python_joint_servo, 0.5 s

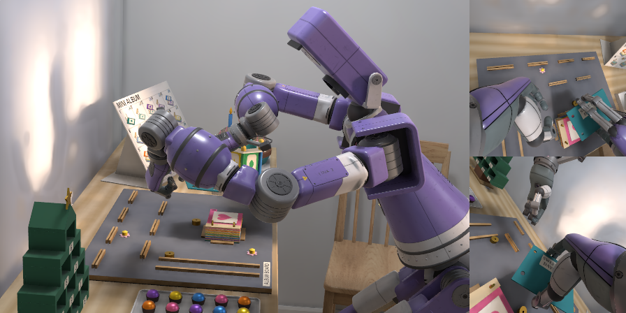R joints 133 16 -92 116 46 -88 76, 515 69 166, 30 -12 -95, 89 38 24, 86, tips 15 -2 124, 24 100 126, 7 98 125, -10 43 55. L joints 107 40 -44 68 96 -106 49, 556 188 187, -60 -59 -54, -72 10 69, 6, tips 17 -32 107, 18 -63 108, 7 -44 74, -10 -40 66. Torso joints 328. Base. Camera 365 1854 763, 4 -96 -28, -100 -5 6
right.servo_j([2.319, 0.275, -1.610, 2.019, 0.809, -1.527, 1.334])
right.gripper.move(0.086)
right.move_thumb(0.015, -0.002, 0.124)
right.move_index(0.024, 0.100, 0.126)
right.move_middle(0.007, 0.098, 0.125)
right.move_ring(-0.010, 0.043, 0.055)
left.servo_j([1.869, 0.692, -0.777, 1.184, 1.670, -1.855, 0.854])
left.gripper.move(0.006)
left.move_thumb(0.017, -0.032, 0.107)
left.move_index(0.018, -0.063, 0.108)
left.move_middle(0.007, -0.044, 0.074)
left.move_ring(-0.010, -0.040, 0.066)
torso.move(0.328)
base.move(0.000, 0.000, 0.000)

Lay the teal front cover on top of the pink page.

right.servo_j([2.348, 0.062, -1.689, 1.943, 1.090, -1.782, 1.743])
right.gripper.move(0.071)
right.move_thumb(0.015, 0.009, 0.125)
right.move_index(0.024, 0.097, 0.127)
right.move_middle(0.006, 0.090, 0.125)
right.move_ring(-0.010, 0.043, 0.056)
left.servo_j([1.839, 0.788, -0.740, 1.395, 1.587, -1.766, 0.331])
left.move_thumb(0.017, -0.031, 0.107)
left.move_ring(-0.010, -0.041, 0.065)
